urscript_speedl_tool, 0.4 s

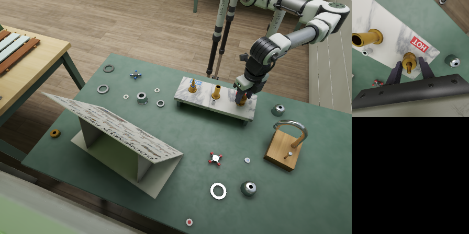R 263 609 481, 0 100 0, 88 0 47, 44. Base. Camera 719, 0 84 54, 100 0 0

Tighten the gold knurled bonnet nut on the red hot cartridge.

speedl(in_tool([0.000, 0.000, 0.000, 0.01, 0.02, -1.95]), a=5)
rq_move(153)
set_base([0.000, 0.000, 0.000])
